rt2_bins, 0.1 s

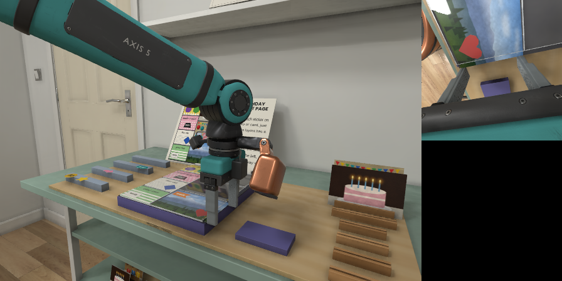R 476 -362 46, 0 1 -100, 96 -27 0, 82. Camera -8 -464 288, 95 26 -19, 26 -97 0

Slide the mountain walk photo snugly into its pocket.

0 128 126 128 128 128 128 65
